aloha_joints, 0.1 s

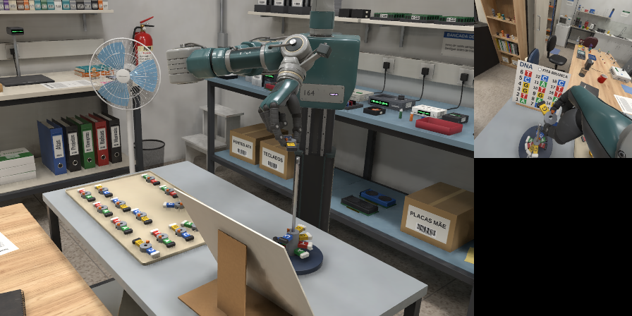R joints 90 33 -80 114 50 -98 123, 569 -19 1149, 27 33 -90, 77 -63 0, 14, tips 15 27 124, 15 66 125, 7 44 65, -10 43 58, -21 41 53. Torso joints 761. Base. Camera 1581 106 1457, -92 -22 -33, -24 97 2
[1.579, 0.576, -1.396, 1.990, 0.874, -1.702, 2.139, 0.14, 0.015, 0.027, 0.124, 0.015, 0.066, 0.125, 0.007, 0.044, 0.065, -0.010, 0.043, 0.058, -0.021, 0.041, 0.053, 0.761, 0.000, 0.000, 0.000]

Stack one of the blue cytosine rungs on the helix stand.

[1.574, 0.559, -1.400, 1.979, 0.866, -1.703, 2.145, 0.00, 0.016, 0.032, 0.123, 0.016, 0.060, 0.124, 0.007, 0.045, 0.066, -0.010, 0.043, 0.058, -0.021, 0.041, 0.053, 0.761, 0.000, 0.000, 0.000]
